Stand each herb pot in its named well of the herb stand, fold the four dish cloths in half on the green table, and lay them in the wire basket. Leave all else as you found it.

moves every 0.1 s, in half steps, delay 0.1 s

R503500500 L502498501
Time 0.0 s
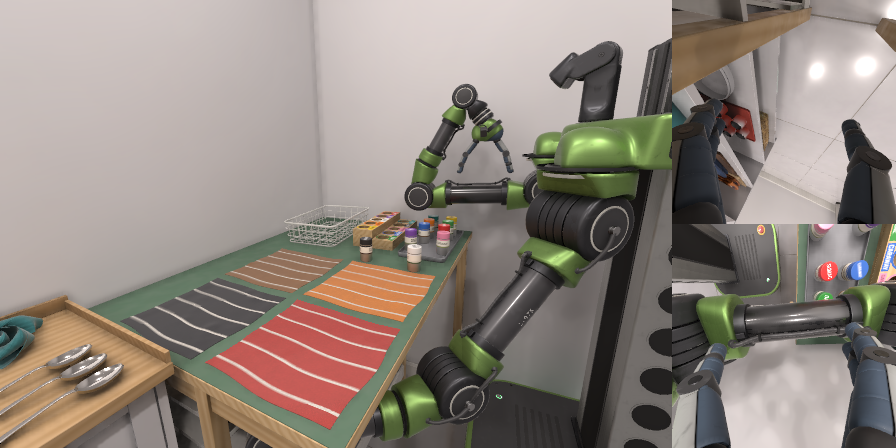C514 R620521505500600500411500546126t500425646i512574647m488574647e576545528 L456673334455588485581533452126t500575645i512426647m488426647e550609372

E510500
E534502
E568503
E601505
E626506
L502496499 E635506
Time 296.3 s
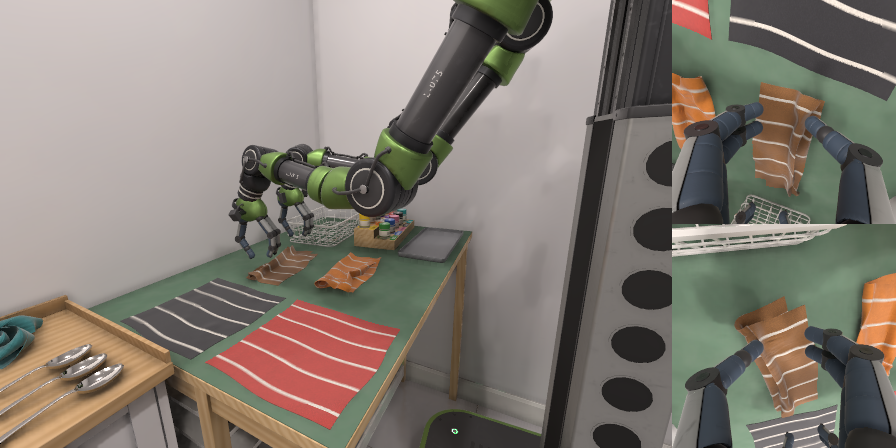C514 R468564490516599493586483451046t500468645i512531647m488531647e557514465 L449564443516599494407517532046t500532646i512469647m488469647e520516387

R531474485506504513500 L527474483504502514500
R516486492
hold
L503498498
hold
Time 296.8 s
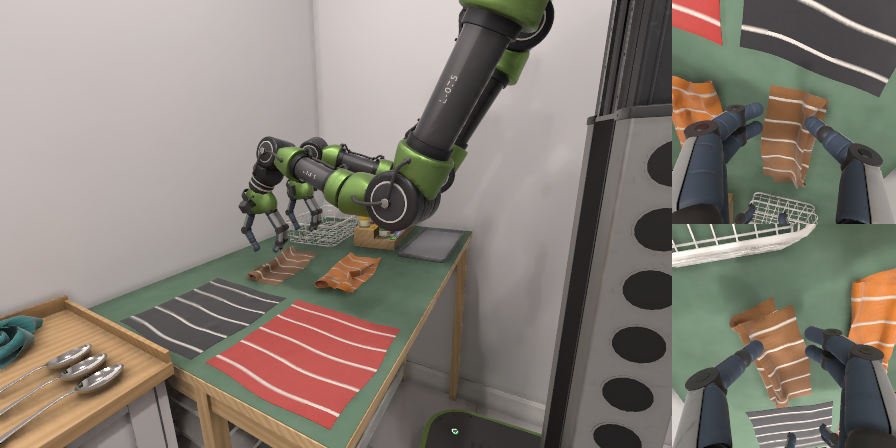C514 R473560488508600496585491449046t500468645i512531647m488531647e566520462 L452560441508600496406508533046t500532646i512469647m488469647e528522381

hold
R503498498
hold
R502500499
R500502500 L499500503
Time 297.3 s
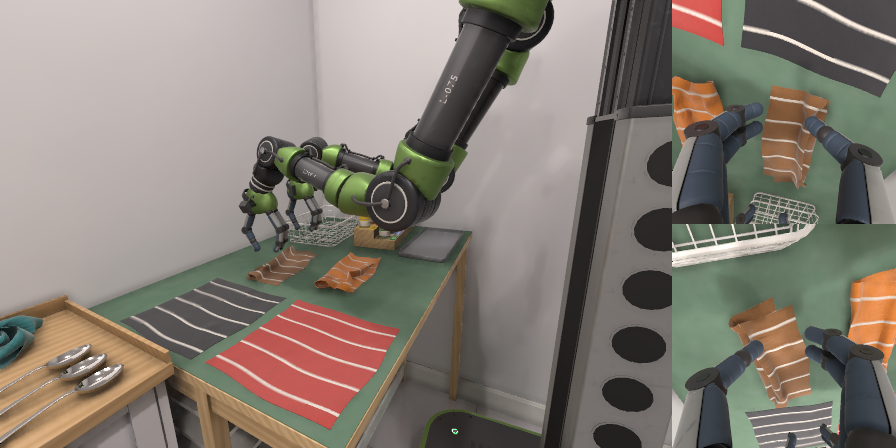C514 R473560487508600496585491449046t500468645i512531647m488531647e566520462 L453560440508600496406509533046t500532646i512469647m488469647e528522381

hold
R500500500
hold
hold
B497503500
B490512500
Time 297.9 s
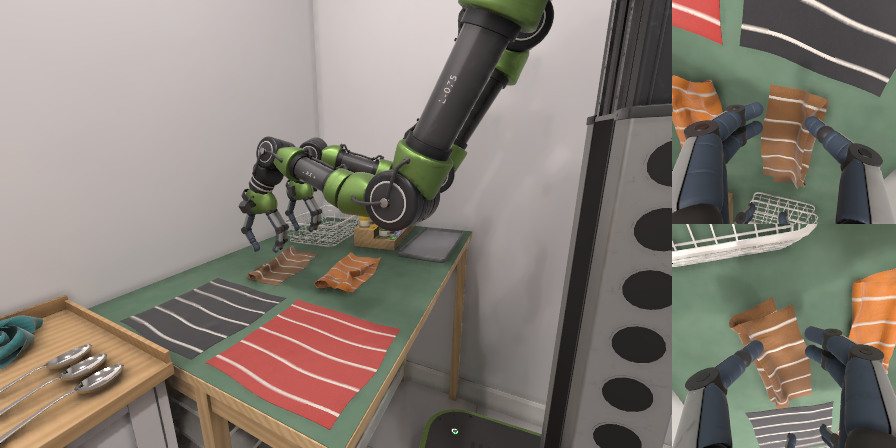C514 R473560488508600496585491449046t500468645i512531647m488531647e566520462 L452560441508600496406509533046t500532646i512469647m488469647e528522381

L502498496 B480525500
B472537500
B466544500
B466544500
B469539500
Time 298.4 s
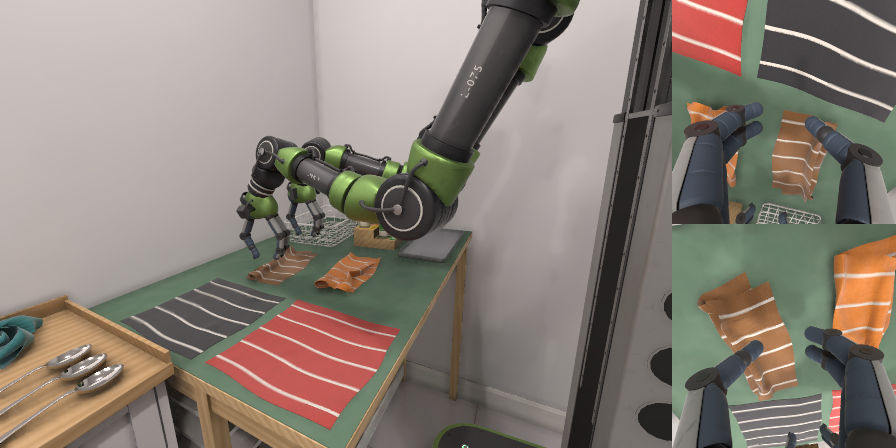C514 R476560471508600496585491449046t500468645i512531647m488531647e570520445 L456560424508600496406509533046t500532646i512469647m488469647e532522364

R500502507500502500500 B478529500
B488515500
B497508500
B500515500
B500531500
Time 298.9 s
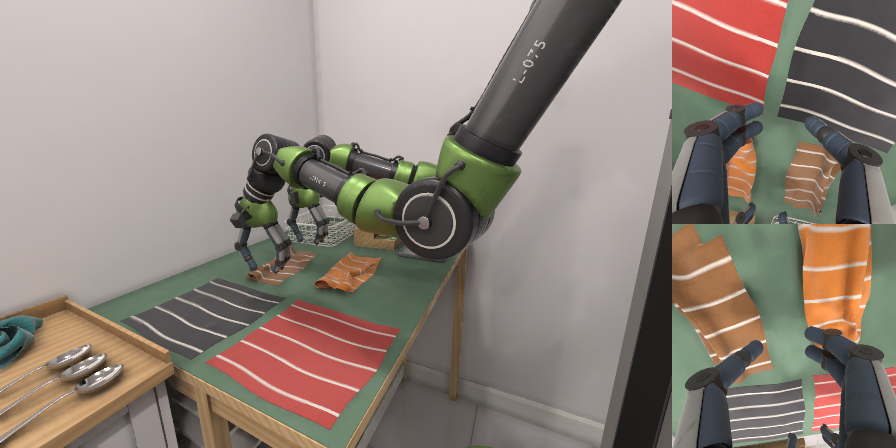C514 R479560454508600497585491448046t500468645i512531647m488531647e572520429 L459560407508600496406509533046t500532646i512469647m488469647e534521348

B499546500
B499555500
B498557500
B499552500
B499541500
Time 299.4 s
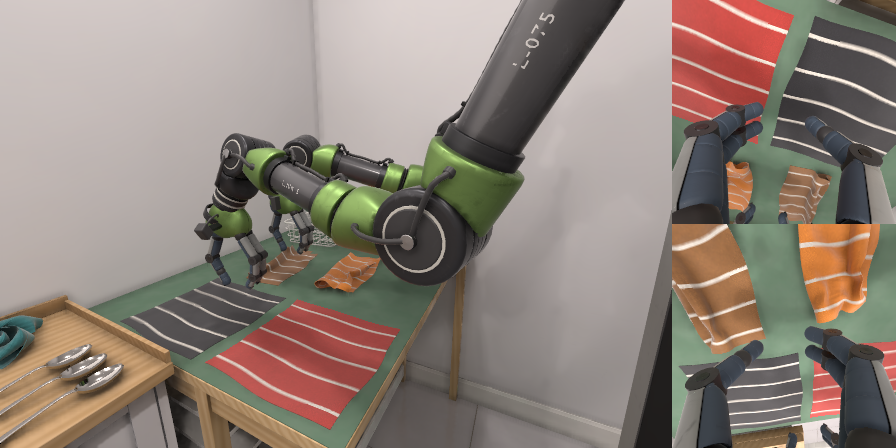C514 R468559433508600497585491448046t500468645i512531647m488531647e562520408 L448560386508600496406509533046t500532646i512469647m488469647e525522327

B500526500
B500510500
hold
hold
hold
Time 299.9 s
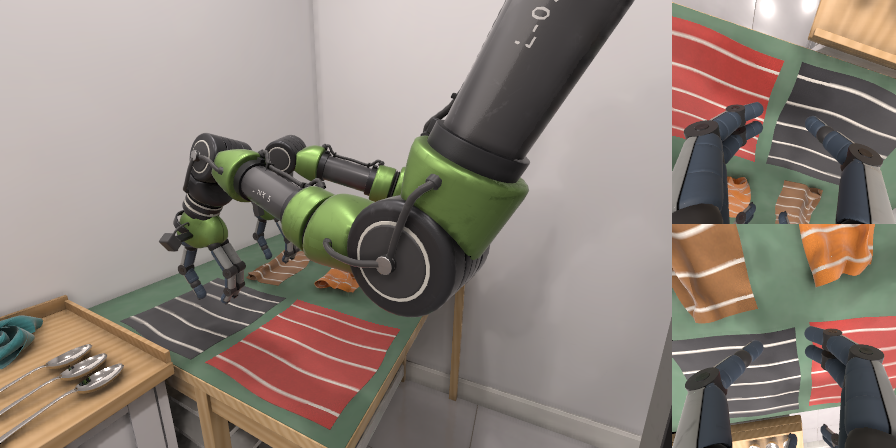C514 R464560424508600496585491448046t500468645i512531647m488531647e557520398 L443560377508600496406509533046t500532646i512469647m488469647e519522317

hold
hold
hold
hold
hold
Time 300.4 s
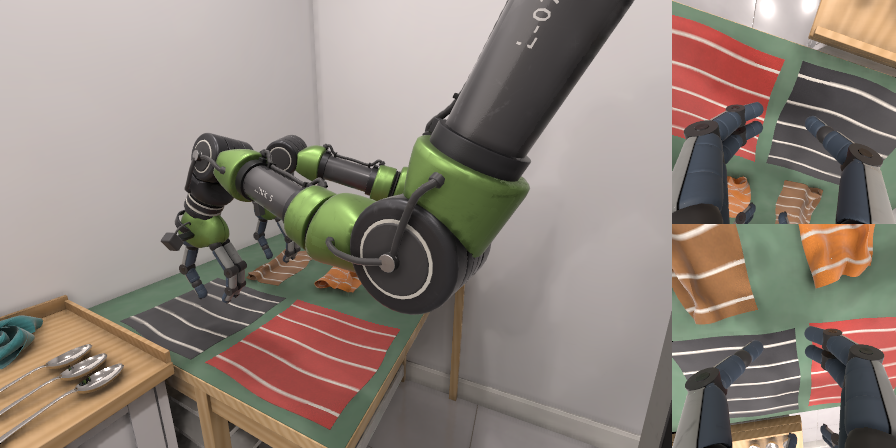C514 R463560423508600496585491448046t500468645i512531647m488531647e557520398 L443560376508600496406509533046t500532646i512469647m488469647e519522317

Lt500499500
R507500493 L507500496
R515504486 L511504488
R526510474501500502500 L523510476501502502500
R540514463501502502500 L532514468
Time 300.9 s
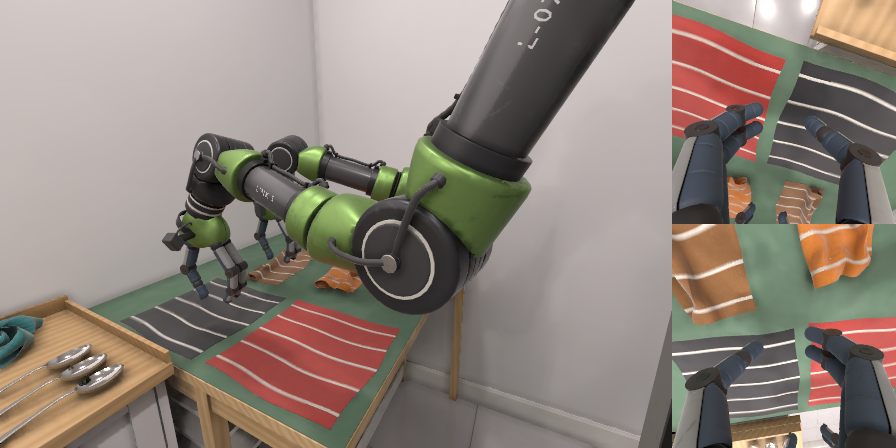C514 R464560423508600496585491448046t500468645i512531647m488531647e558520397 L444560376508600496406509533046t500532646i512469647m488469647e520522316

R555520449502502503500 L546520457502504503500
R567526437502504503500 L555524449502504503500
R574530430 L561530443502506503500
R575530427500504504500 L562530440502506503500
R576530426500502504500 L563532439502506503500
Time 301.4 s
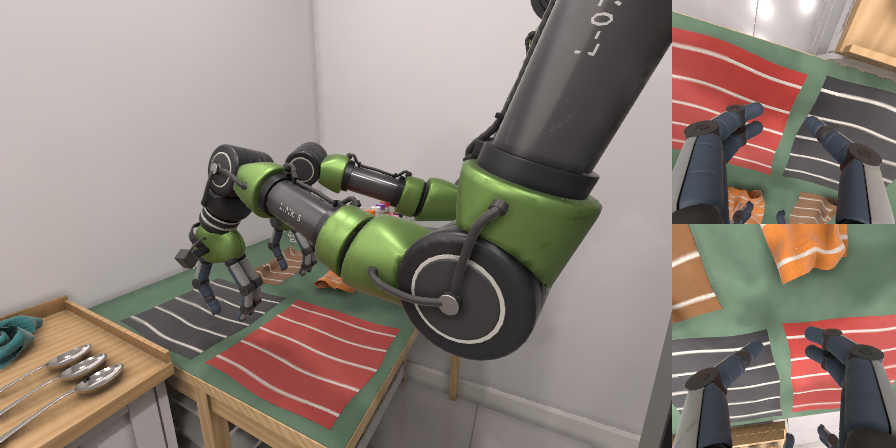C514 R475565412506600498584494447046t500468645i512531647m488531647e571526392 L453565367506600497407506535046t500532646i512469647m488469647e530527307

R576532426500502504500 L563532439502504503500
R576532426502502503500 L564530441502504503500
R574530430502504503500 L563530442502504503500
R567528437 L555526449502504503500
R557524448501502502500 L547522454501504502500
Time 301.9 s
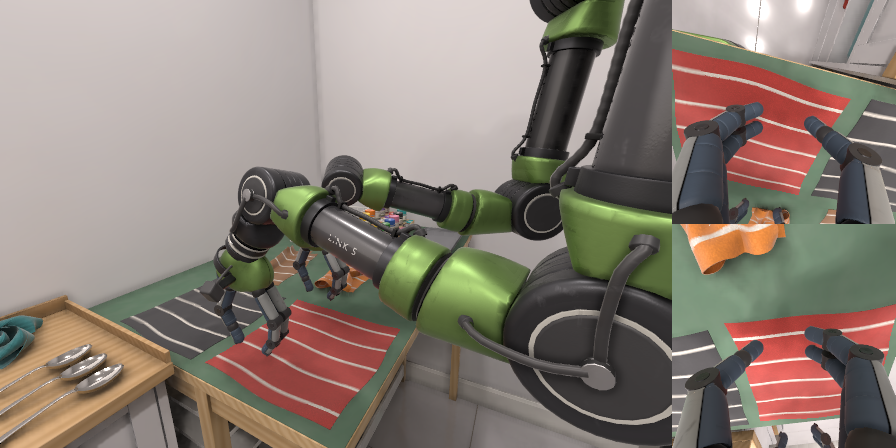C514 R491571397503600499583497445046t500468645i512531647m488531647e589530388 L466571355503600499408503539046t500531646i512469647m488469647e545531294

R539516461 L534516467501504502500
R528510473 L522512479
R515504486498502501500 L512506490
L507502496
hold
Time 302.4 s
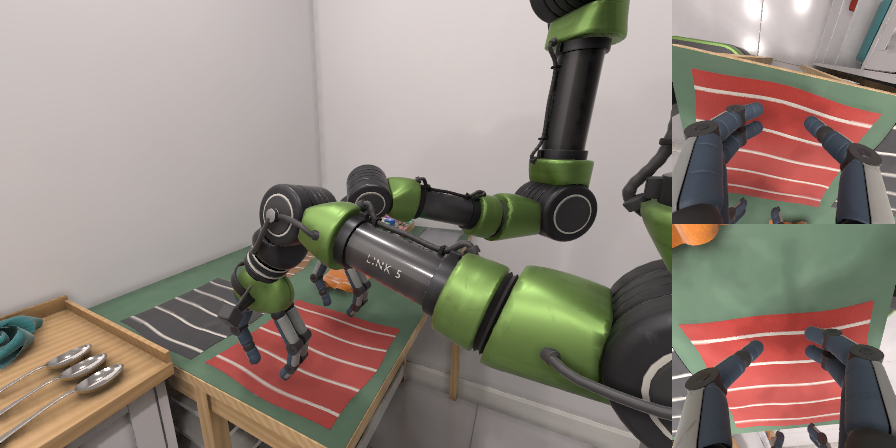C514 R499575389502600499583498444046t500468645i512531647m488531647e598531388 L473575348501600500409502541046t500531646i512469647m488469647e554531287

R502500499500500500500
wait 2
R502504499 L502504499
R502512499 L502512499
R503520498 L502520496
R504524500 L504524495
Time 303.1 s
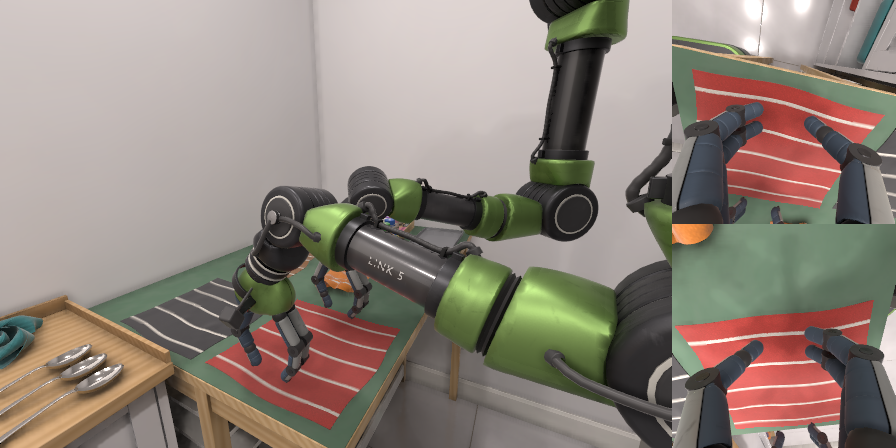C514 R499576388502600499583498444046t500468645i512531647m488531647e598531388 L473576348502600500409502541046t500531646i512469647m488469647e554531286

R504522500 L504522495
R504520500 L503518498
R502516499 L502514499
R502512499 L501512502
hold
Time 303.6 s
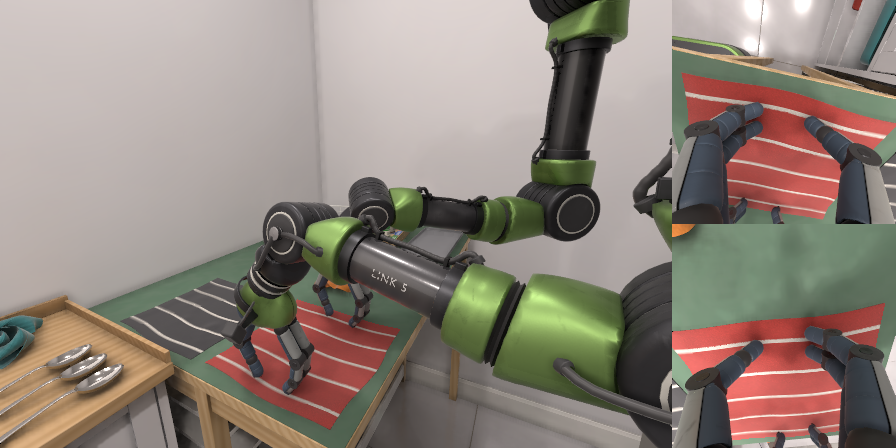C514 R500581388502600499583498444046t500468645i512531647m488531647e599531388 L473581347502600499409502541046t500531646i512469647m488469647e555531286

hold
Rm500499500 Lt500501500
hold
Lt500502500
hold
Rt500505500i500495500m500495500 Lt500496500i500505500m500505500
hold
Rm500495500 Li500505500m500505500
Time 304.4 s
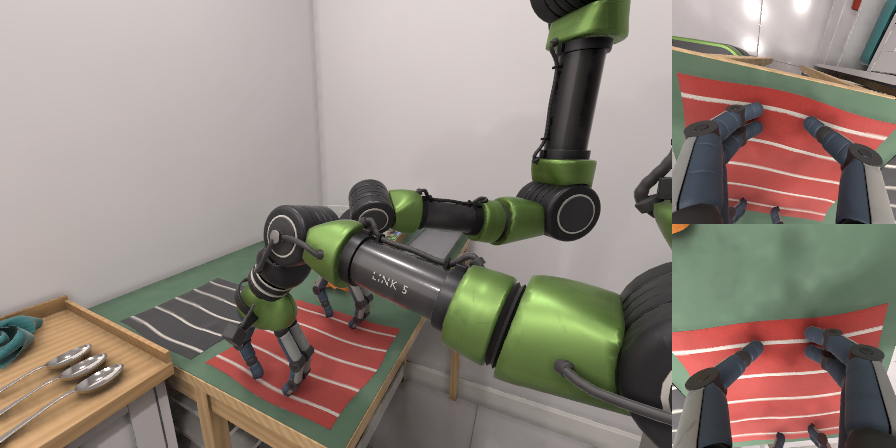C514 R500581388502600499583498444045t500469645i512531647m488530647e599531388 L473581347501600500409501541044t500530645i512470647m488470647e555531286

Rt500505500i500495500m500494500 Lt500496500i500506500m500505500
Rt500505500i500495500m500494500 Lt500495500m500505500
Rt500505500i500494500m500494500 Li500506500m500505500
Rt500505500i500494500m500493499 Lt500498500i500506500m500505500
Rt500505500i500494500m500496499 L503504498t500501500i500506500m500505500
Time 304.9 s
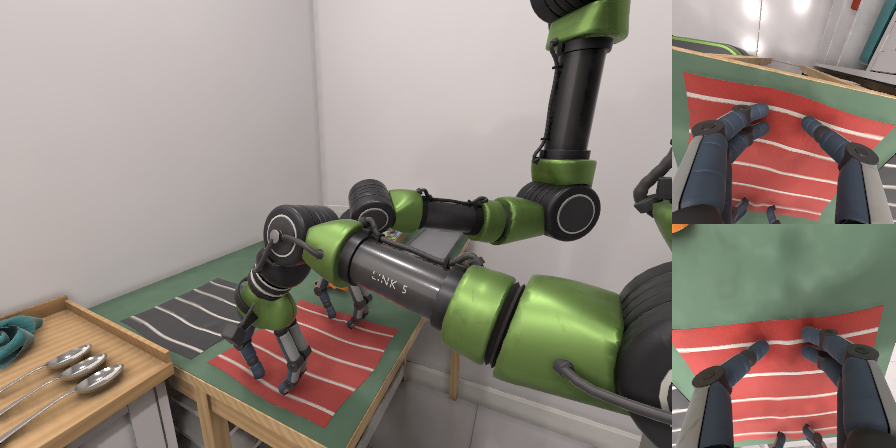C514 R500581388502600499583498444034t500475646i512526647m488526647e599531388 L473581348501600500409501541034t500528646i512476647m488477647e555531286

Rt500505500i500494500m500498499 Li500506499m500505500
Rt500505500 Li500507499m500505500
Rt500505500i500498499 Li500507499m500505500
Rt500505500 Li500506500m500505500
Rt500506500 Li500505500m500505500
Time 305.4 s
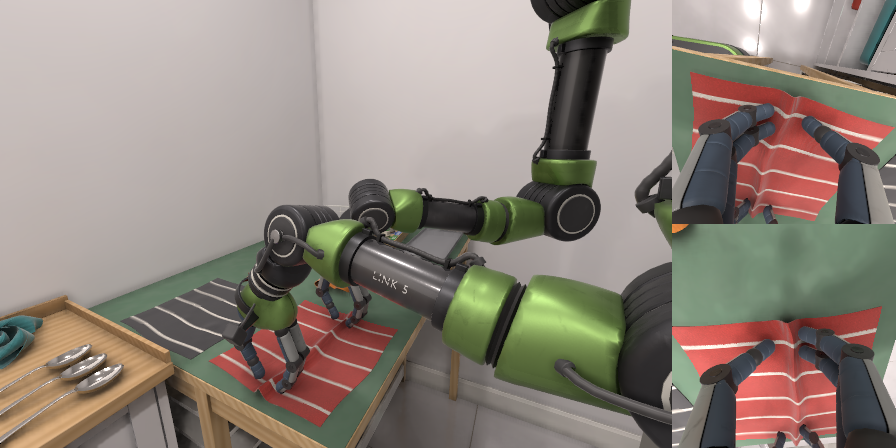C514 R500581388502600499583498444025t500482646i512524647m488523647e599531388 L473581348501600500409501541029t500529645i512482647m488484647e555531286

Rt500506500 Li500506500m500506500
Rt500506500 Li500506499m500506499
Rt500507499 Li500502499m500506499
Rt500507499 Lm500506499
Rt500507499 Lm500505500
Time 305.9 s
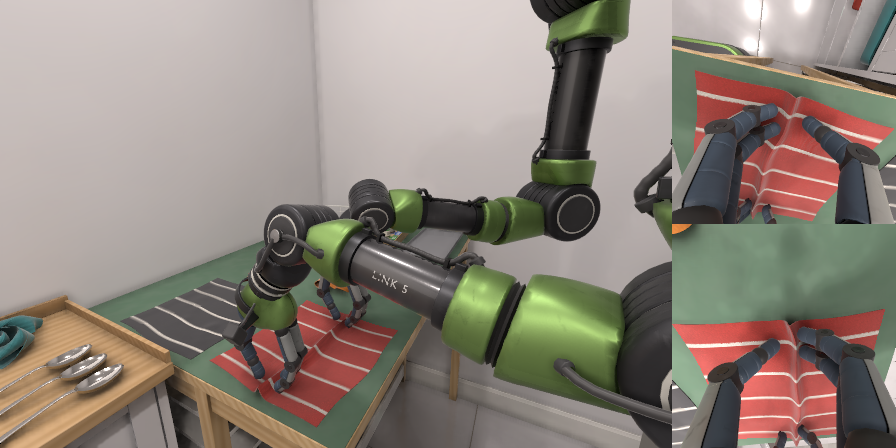C514 R499581388501600499583499444018t500488646i512523646m488524647e599531388 L473581347501600499409501541024t500529645i512485647m488490647e555531286

Rt500506499 Lm500505500
Rt500506500 Lm500501500
Rt500506500i500501500 Lt500496499i500503499m500503498
Rt500501499i500499500m500499500 Lt500492498i500506498m500506497
Rt500505497i500496499m500495499 Lt500492498
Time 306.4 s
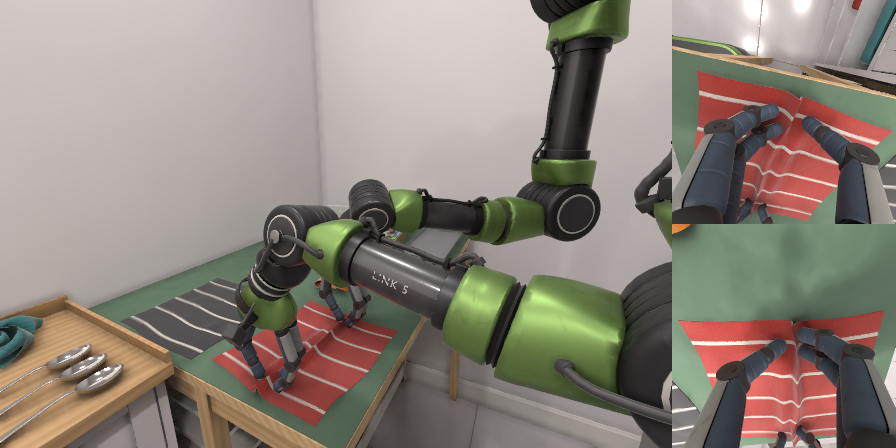C514 R499581388501600499583499444011t500495646i512522646m488524647e599531388 L473581347501600500409501541023t500529645i512486646m488492647e555531286

Rt500508496i500493499m500492499
Lt500495499m500503499
Rm500495499 Li500502500
Ri500495499m500496499 Lt500496500m500502500
Rm500496499 Lt500497500i500502500m500502500
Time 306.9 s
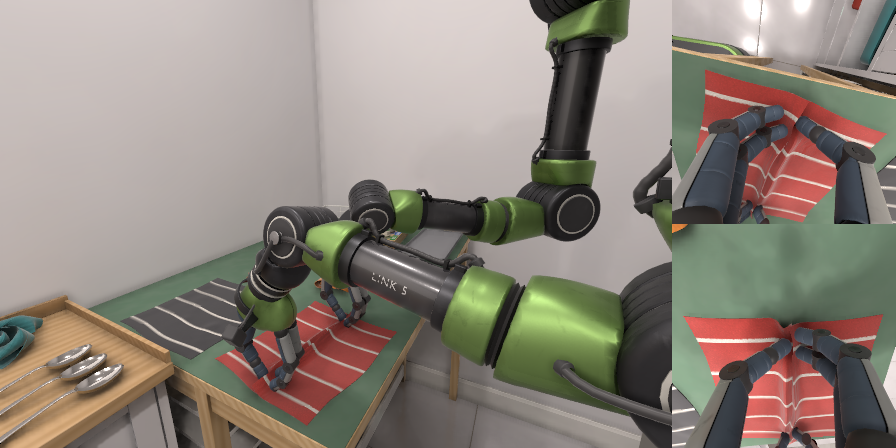C514 R500581388502600499583498444003t500500644i512519646m488519646e599531388 L473581347501600500409501541009t500521644i512492645m488498644e555531286

Ri500495499 Li500502500m500502500
Rt500505498 Lt500497500i500503500m500503500
hold
Rm500495499 Li500503500
Lt500497499m500503499
Lt500497499i500503499m500504499
Ri500495499 Lt500496499
hold
hold
hold
Lm500504498
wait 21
Rt500509495i500491497m500491497 Lt500492497i500506498m500508497
Rt500513492i500487496m500488496 Lt500488495i500509496m500511495
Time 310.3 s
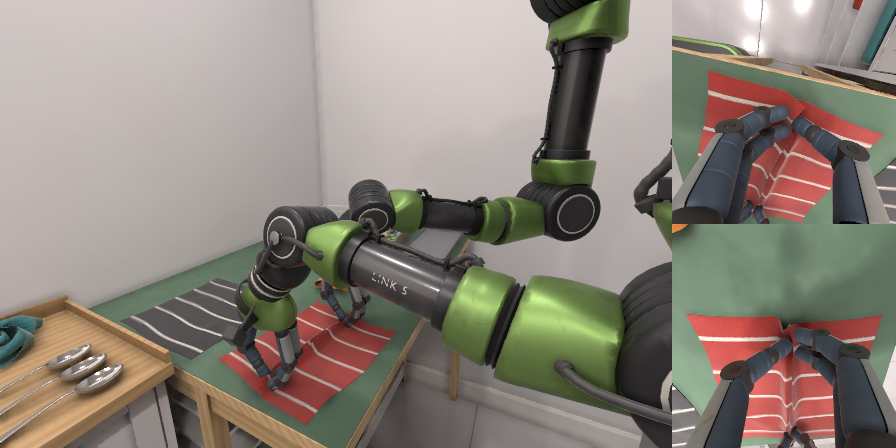C514 R500581388502600499583498444002t500500644i512519646m488519646e599531388 L473581347502600500409502541002t500517644i512496645m488501645e555531286

Rt500513492m500488496 Lt500488495i500509496
Rm500488496 Lt500488495m500511494
Li500508496
hold
R503498501 L500496500
R503496501 L501494497m500511495
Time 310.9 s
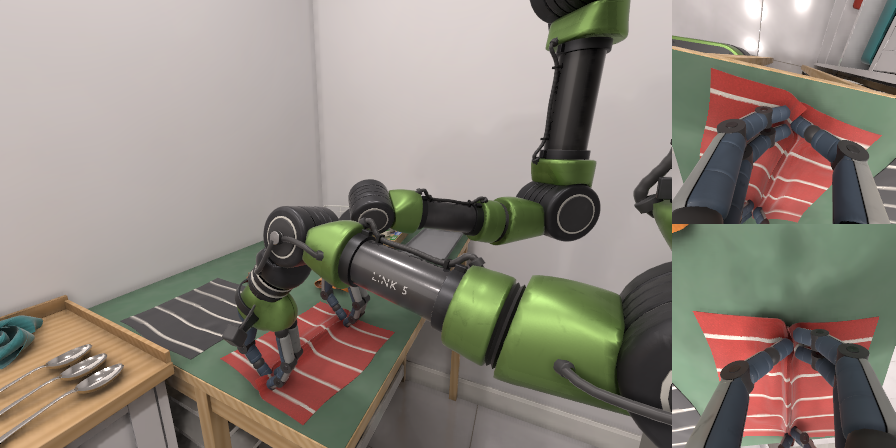C514 R500581388502600499583498444000t500501643i512518646m488519646e599531388 L473581348502600500409502541000t500516643i512498644m488502645e555531286

R503492501 L501490497
R503488501 L501488497
R503482501 L502482499
R503476501 L503474498m500511494
R504470502 L506470499
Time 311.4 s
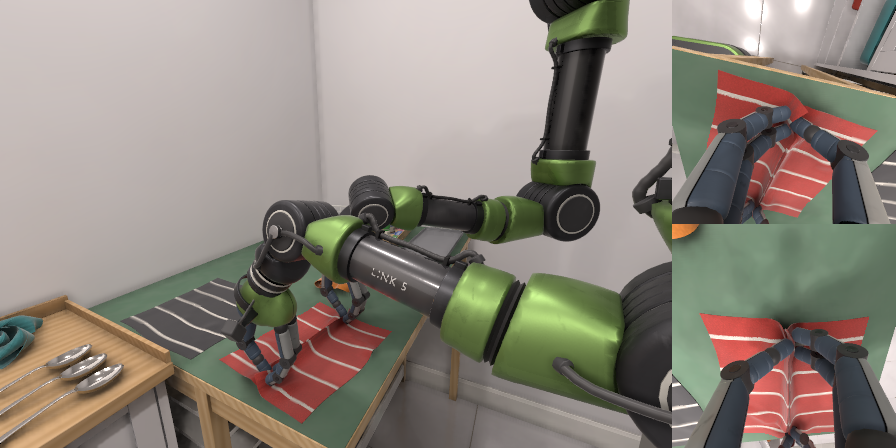C514 R500578388502600499582498444000t500502643i512517646m488518646e599531388 L473578347502600500409502541000t500515643i512499644m488502645e555531286

R504466502 L506466499
R502468503 L506468499
R502472503 L503472498
L503482498
R503490501 L502490499
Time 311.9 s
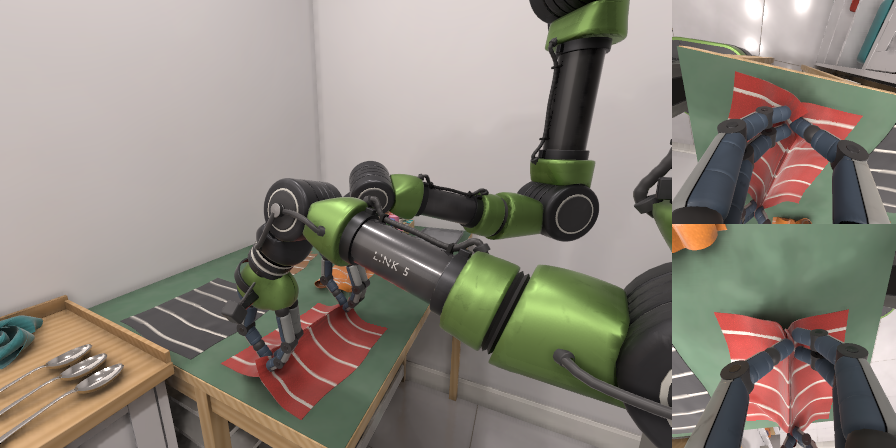C514 R500573389501600499583498444000t500502643i512517646m488518646e598531388 L474573347502600500409502541000t500515643i512499644m488502645e555531285

hold
hold
hold
R503490501 L504490500
R504478502500498500500 L509480499498498501500
R508460505499496498500 L516460499497498499500
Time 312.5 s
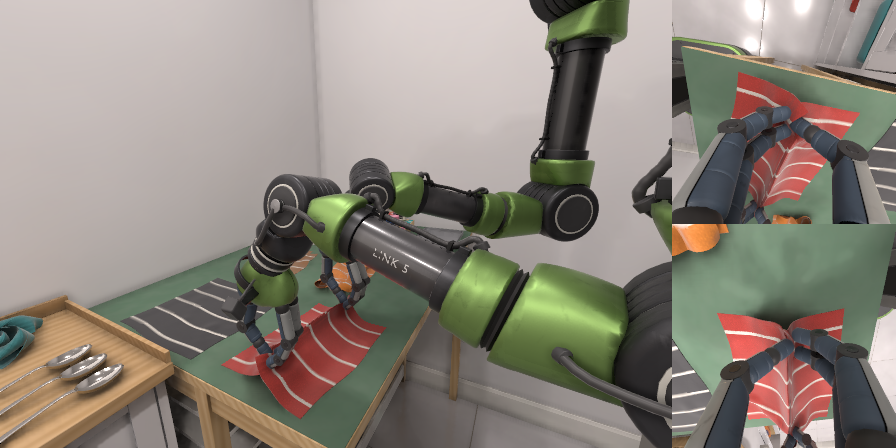C514 R500572389502600499583498444000t500502643i512517646m488518646e598531388 L475571347502600500409502541000t500515643i512499644m488502645e555531286

R509446506499496498500 L522446498498496497500
R513436509498494497500 L526434500498496497500
R514432508498494497500 L531432500498496497500
R521434508498494497500 L538434500498496497500
R527440509497494495500 L544440498497496495500
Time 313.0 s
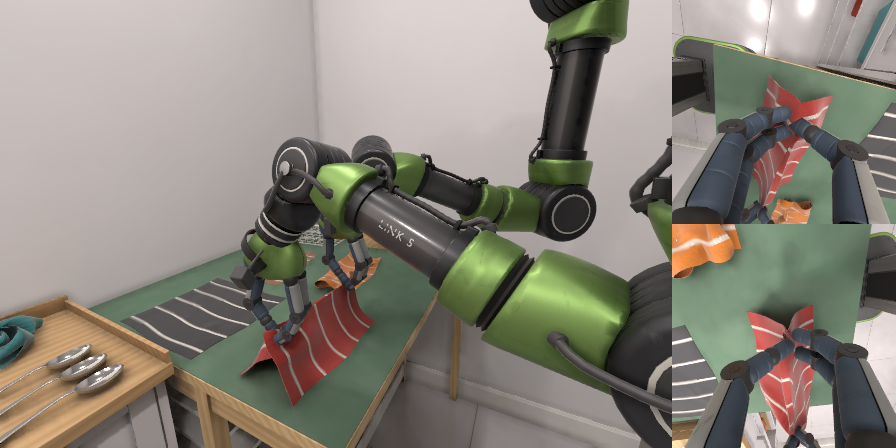C514 R502561390503600498584496446000t500502643i512517646m488518646e597531388 L479561347503600498408503539000t500515643i512499644m488503645e554531286

R534448509496492493500 L553448498496494493500
R539456509496492490500 L560456498495494492500i500507497
R544464506496492490500 L566464496495494492500t500489496
R546470506495492492500 L571468496495494492500
R551472506495492492500 L572472495495494492500
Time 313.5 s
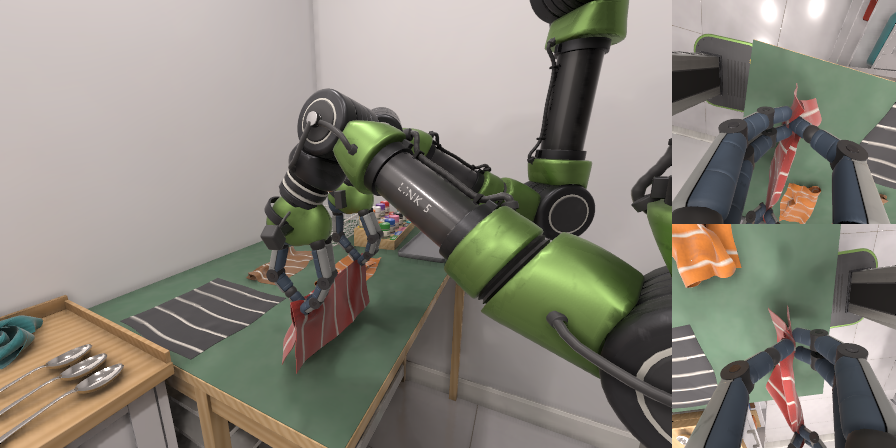C514 R508551392508600496587491451000t500502643i512517646m488518646e597531388 L490551347507600496407508535000t500514643i512500643m488503645e554531285

R549478507495492492500 L571478496495492492500i500507497
R544498510496492490500 L561498499495492489500
R532522513497494488500 L550522504497494488500
R513544518497494488500 L527544509498496485500t500489496
R494554520499496487500 L504556514499496487500
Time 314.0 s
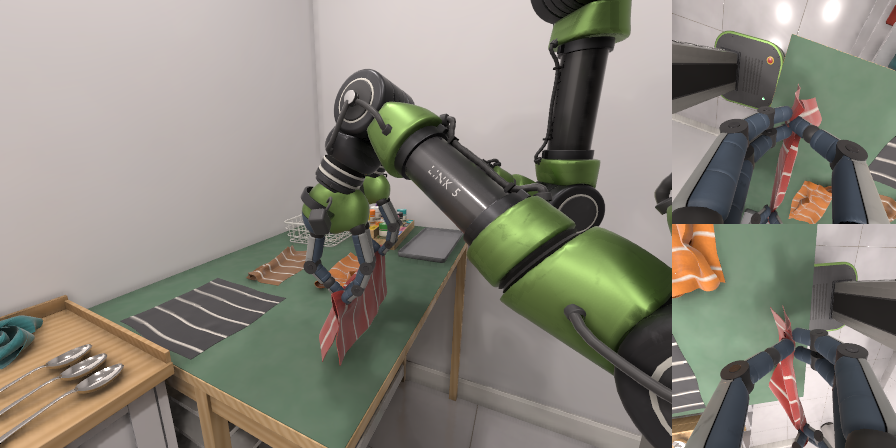C514 R518548394515599493589484456000t500502643i512517646m488518646e601531388 L503548347514599493406516530000t500514643i512500644m488503645e555530282

R475558520497498488500 L479558516497498488500
R459554521497500488500 L462554519497498488500
R449550520496500490500 L451550519495500489500
R446548520496500490500 L446548520496500490500
R446546520496500490500 L443548519496500490500
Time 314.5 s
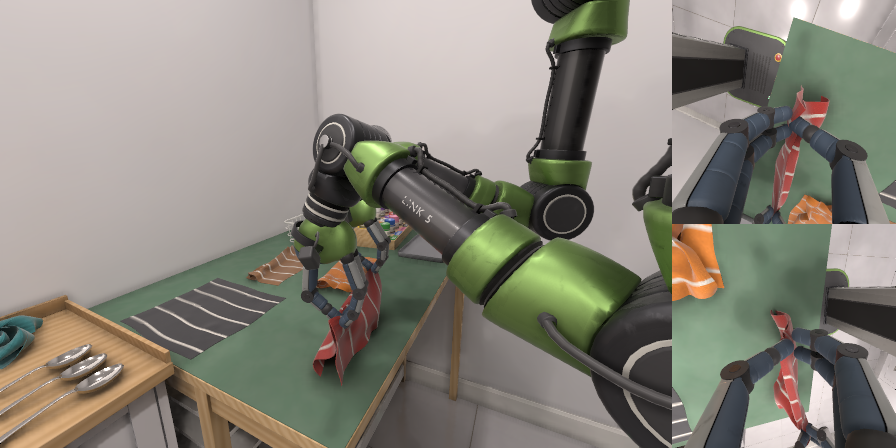C514 R513560398524597491587474458000t500502643i512517646m488518646e595531389 L500560350524597491408526528000t500514643i512500644m488503645e552531286

R446546520496500490500 L446546520496500490500
R446546520496500490500 L446546520496500490500
R447546521497500492500 L446546520497500492500
R446542522497500492500 L445544518497500492500
R447540521497500492500 L446540520497500492500
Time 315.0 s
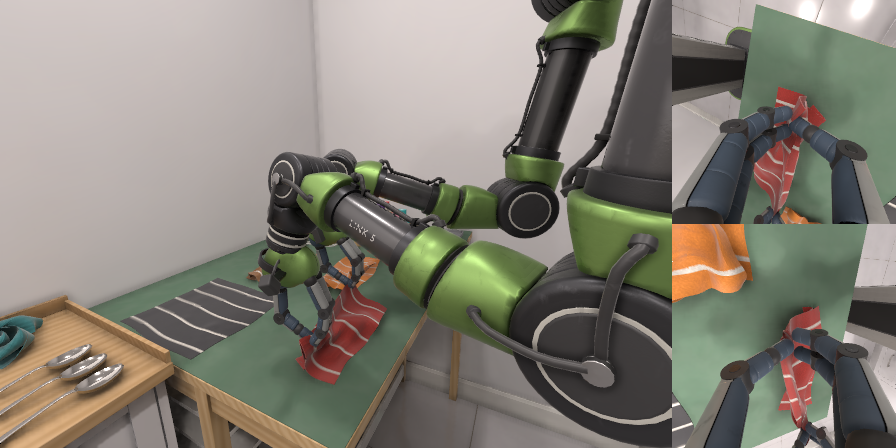C514 R501570402531594488585467459000t500502643i512517646m488518646e582529391 L488570355531594488410534528000t500514643i512500644m488503645e545531295

R446532520 L446532520
R451526519 L450526518
R457516515500500500500 L457518515
R470510512 L469510510t500488495
R483504506 L483504506
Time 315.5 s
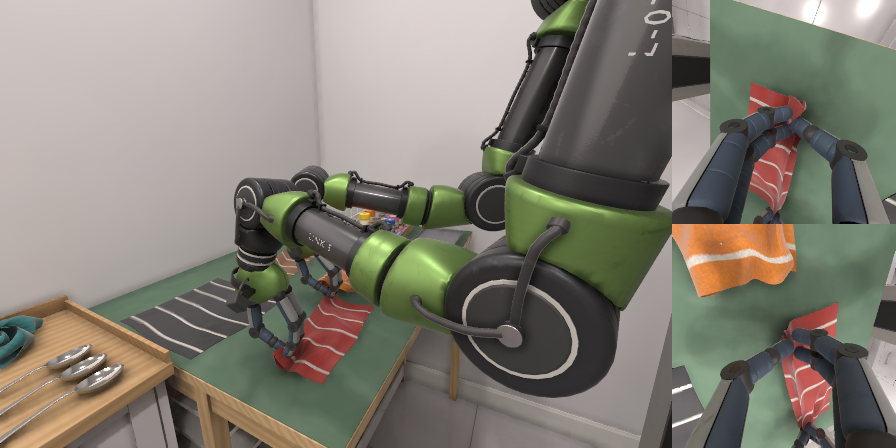C514 R490577406535593487583462460000t500502642i512517646m488518646e570526393 L477577359535593487411537527000t500514643i512500644m488503645e536529303

hold
hold
hold
Rt500511494 Lt500489496m500510495
Rt500501498i500495498m500494498 Lt500495498i500498499m500500498
Rt500481503i500505500m500505500 Lt500508501i500482502m500483501
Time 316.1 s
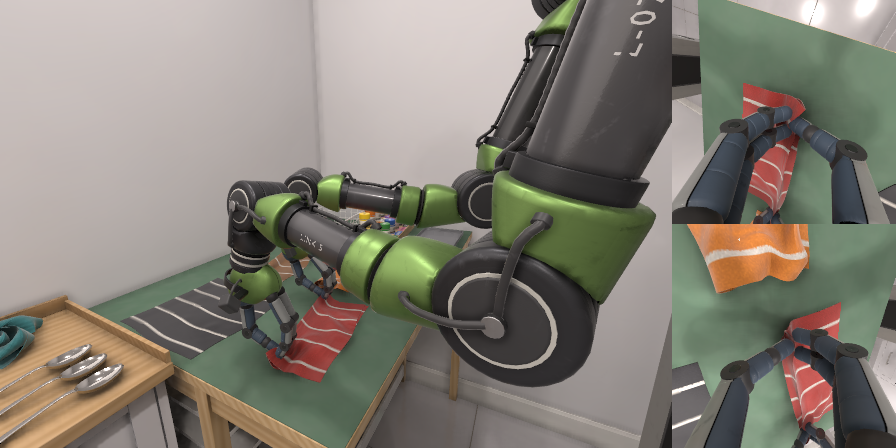C514 R487578407535593487583463460000t500502643i512517646m488518646e568525393 L475578359535593487411537527000t500514643i512500644m488503645e534529304

Rt500473503i500513501m500512501 Lt500516502i500478502m500469501
Rt500469503i500514501m500514501 Lt500519503i500474503m500471502
Lt500512502i500482502m500479501
Rt500490500 Li500489500
Lt500501500i500495500m500496500
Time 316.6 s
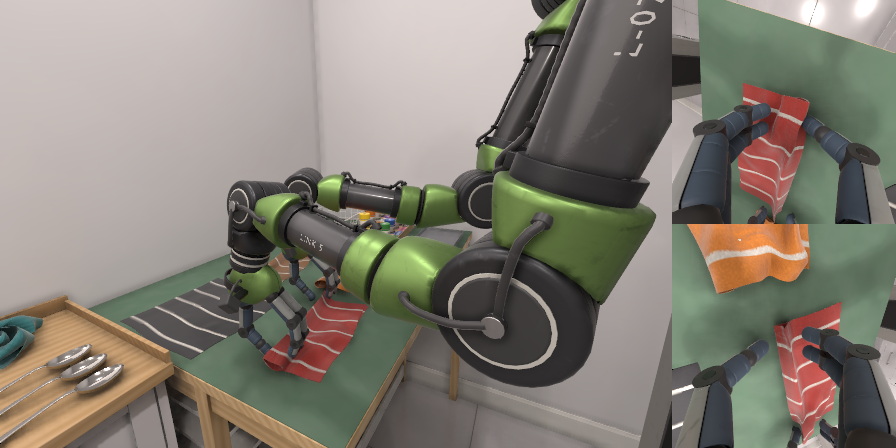C514 R487578407535593487584463460040t500472646i512529647m488529647e568525393 L474578359535593487411537527040t500530646i512474647m488473647e534529304

hold
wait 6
R502492499501500502500 L502492499501500502500
R503484501502500503500 L502484499502500503500
R503474501503500508500 L501474497501500506500
R501466502504500510500 L499466498503500508500
